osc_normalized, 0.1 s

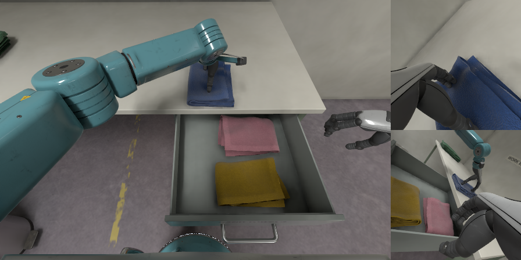R 418 -383 840, 13 20 -97, 52 82 24, 50, tips 15 15 125, 21 79 125, 4 80 125. L 669 -46 827, 1 0 -100, -100 1 -1, 92, tips 15 7 125, 21 -101 125, 4 -101 125. Base. Head 0 57. Camera 177 0 1255, 54 0 -84, 0 -100 0

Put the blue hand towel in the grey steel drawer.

[0.000, 0.000, 0.000, 0.000, 0.000, 0.000, -0.04, 0.000, 0.000, 0.000, 0.000, 0.000, 0.000, 0.000, 0.000, 0.000, -0.002, 0.001, 0.003, 0.000, 0.000, 0.000, -0.92, 0.000, 0.000, 0.000, 0.000, 0.000, 0.000, 0.000, 0.000, 0.000, 0.000, 0.000, 0.000, 0.000, 0.000]
